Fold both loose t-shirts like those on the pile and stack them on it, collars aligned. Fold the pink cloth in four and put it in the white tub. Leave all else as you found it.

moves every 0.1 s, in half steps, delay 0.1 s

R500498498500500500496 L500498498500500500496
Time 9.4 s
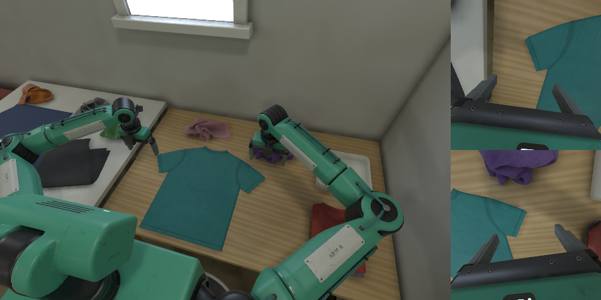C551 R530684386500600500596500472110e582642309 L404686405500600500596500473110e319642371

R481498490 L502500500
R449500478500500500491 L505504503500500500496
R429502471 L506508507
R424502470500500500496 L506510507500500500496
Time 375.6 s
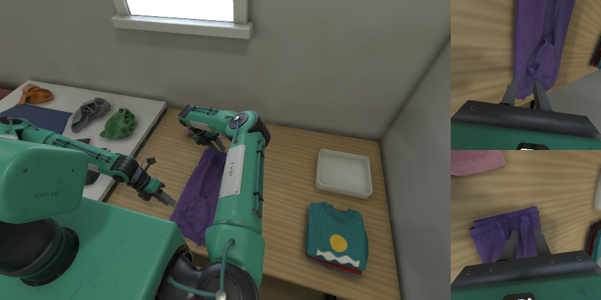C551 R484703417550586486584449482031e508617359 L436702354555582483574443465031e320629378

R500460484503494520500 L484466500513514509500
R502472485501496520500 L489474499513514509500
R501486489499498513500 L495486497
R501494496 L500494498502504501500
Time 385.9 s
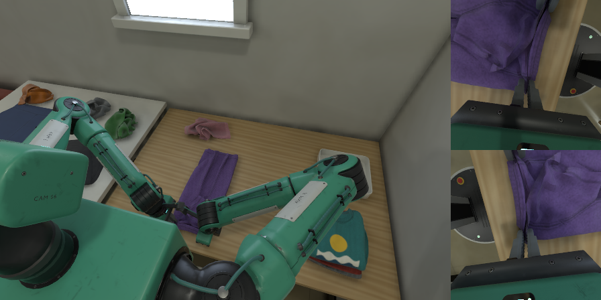C551 R471717328484598512528493596007e565627328 L439717340519598502472507404008e365625394

hold
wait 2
R501488504 L501488506499500502500
R502472510496500499500 L502472510497500503500
R503464512 L503462512496500501500
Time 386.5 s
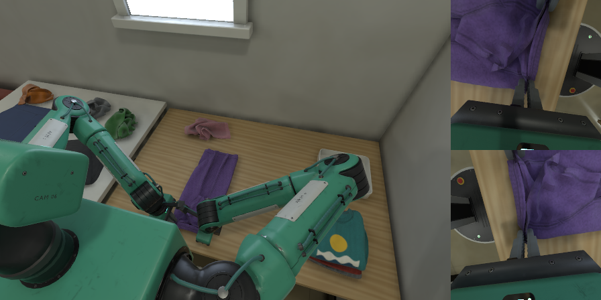C551 R471715329485598511528493596006e565626328 L440715341518598501472506404007e365624394

R503460512496500501490 L501462512496498501500
R503460514494500501500 L503460514496500501500
R504460517494500501500 L506460517494500501500
R506460523494500501500 L505460521494500501500
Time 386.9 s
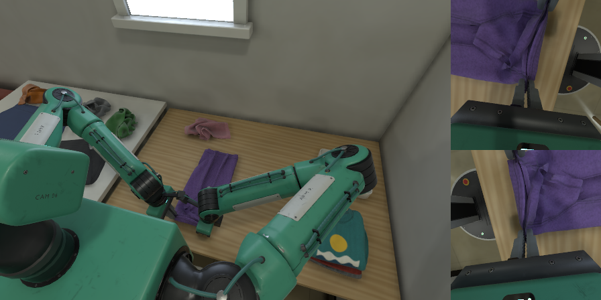C551 R472707332484598507528498596004e566618328 L440707344518598498472503404007e363616395

R506460525494500501500e507452494 L506460523494500501500e489480499
R507460527494500501500e506450492 L506460525494500501500e487454499
R507460529492500502500 L507460529492500502500
R510462532492500502500 L510460532492500502500
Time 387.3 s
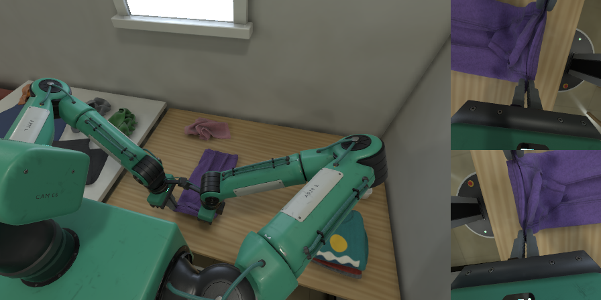C551 R474698338483598503528502596004e568608327 L442698350516598493472498404007e360608394

R511464536492500502500 L511464534492500502500
R510464541492500502500 L509464537493500504500
R511464543492500502500 L512466540493500504500
R513466544492500502500 L513468542492500502500
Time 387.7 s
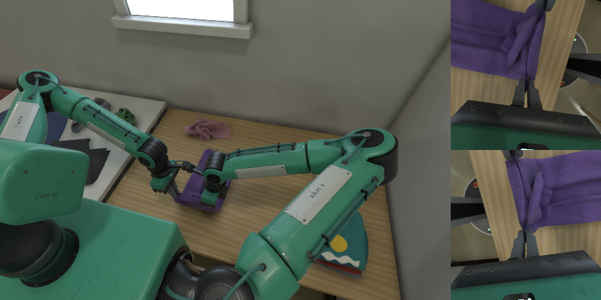C551 R477691346481598497528509596004e569601325 L444691358514598487472492404007e357600393

R514470546492500502500 L514470546492498502500
R515474550492500502500 L514474548492500502500
R515478552492500502500e495494505 L515476550492500502500e502496500
R516482554492500502500e494498508 L515482550492500502500
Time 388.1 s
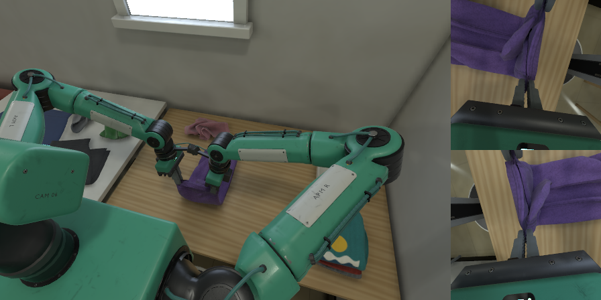C551 R480685357479597491527515595004e569599324 L448685368513597481472485405007e355599393

R514484554492500502500e489504513 L517484551492500502500
R514488554492500502500e487506516 L515488552492500502500
R516492556492500502500e484508518 L516492554492500502500
R516496556492500502500e483514521 L516496554492500502500
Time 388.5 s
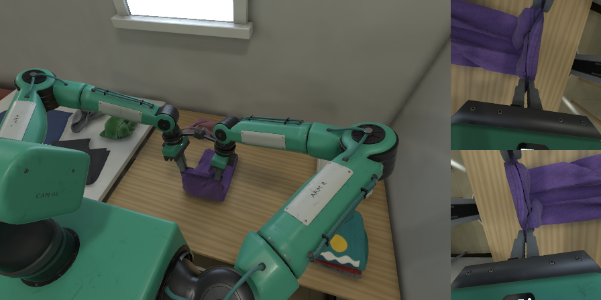C551 R484682369478596485527521594004e568599326 L451682380511596475473479406007e357599393

R516500554492500502500e483516521 L517500551492500502500
R516504554492500502500e479518524 L517504551492500502500
R515508552492500502500e476522527 L515508550492500502500
R513512550492500502500e474520527 L514510548492500502500
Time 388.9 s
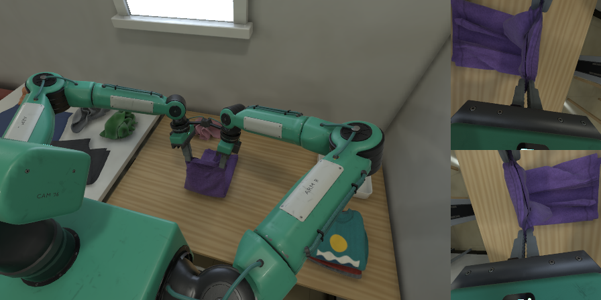C551 R488682382476595479526528592004e564602330 L455683391509595469473472408007e362603394

R512516548492500502500 L514514546493498504500
R511520545494500501500 L513518542495498503500
R513522542494500501500 L513522542494500501500
R512524538494502501500 L512526538494500501500
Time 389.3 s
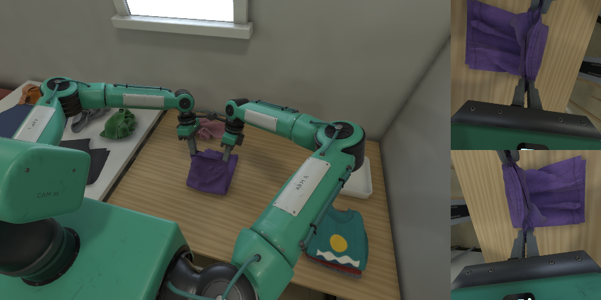C551 R491686392474593473526533591004e559606335 L458686402507593464474466409007e368607395

R509526537492502502500 L511526536494500501500
R509528535492500502500 L510528532494500501500e546528501
R508530531494500501500 L509530529494500501500
R509532527496500501500 L509530527494500501500
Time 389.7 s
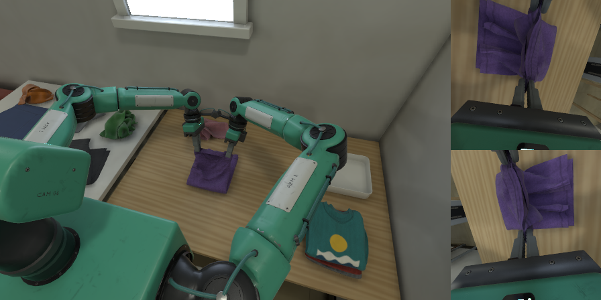C551 R493693400473591468525539588004e553613340 L460693410506591459475461411007e376614395

R508532525494500501500 L506532523494500501500
R505532521494500501500e461532524 L505532521494500501500
R505532519496500501500e461528524 L504532517494500501500
R504532516496500501500 L506530515496500501500
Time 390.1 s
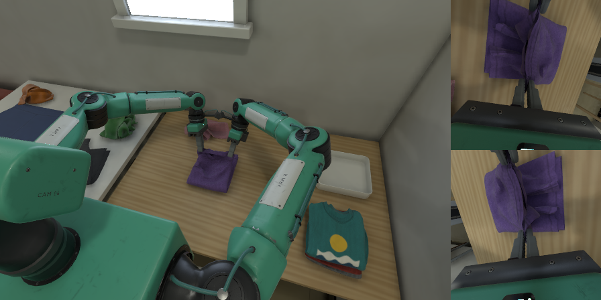C551 R495700406472589464525543587004e546619344 L462700415504589454475456414007e383620394

R503532514496500501500 L505532513496500501500
R503534512496500501500 L505534511
R502532510496500501500 L502532508498500500500
R501518504 L501518504
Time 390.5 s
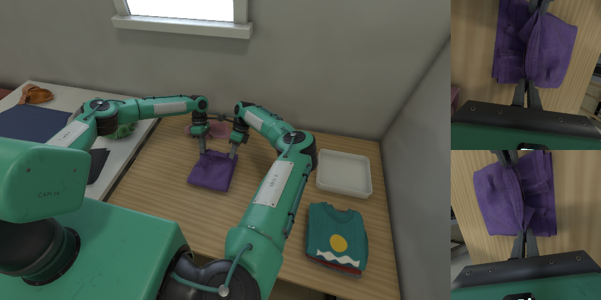C551 R496708409471587461524546585004e540625347 L463708418504587451475454415007e390627393

hold
hold
hold
hold
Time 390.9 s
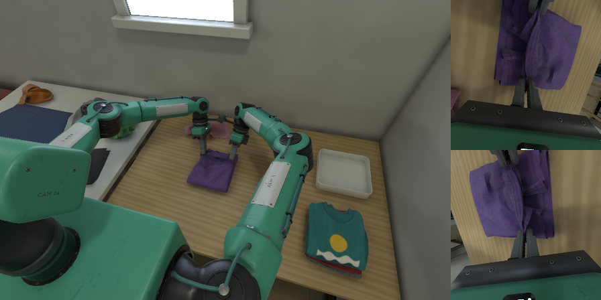C551 R496709410471587461524547585004e538627348 L463709418503587451475453415007e392629392

R500500498 L498498499
hold
hold
hold
R501496498 L499498502498500500500
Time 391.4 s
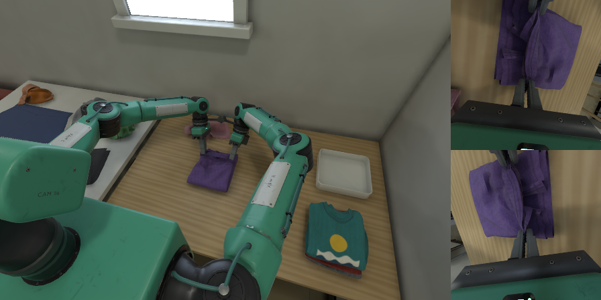C551 R496709410471587460524547585004e538627348 L463709419503587451475453415007e391629392

R502496500 L500496506
R502498501 L501496506
R502498500 L500498506
R502498500 L499498504
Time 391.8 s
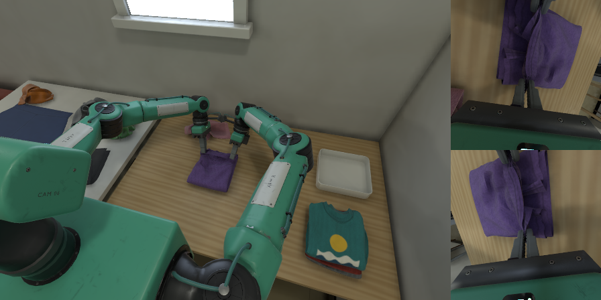C551 R496709410470587461524547585004e538627348 L463709420503587450476453415007e393629391

R502498500500500498510 L499498502500500500503
R500498500500500498505 L500498502
R500498500500500500514 L500498500500500500512
hold
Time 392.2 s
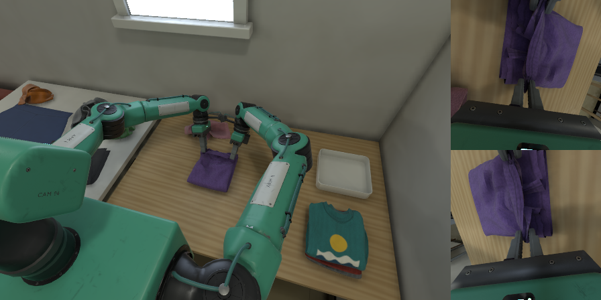C551 R497709410471587460525547585010e537627348 L463709421503587450476452416009e395630391

R500498498 L498498499
hold
R498498499500500500510 L500498498500500500510
L500498498
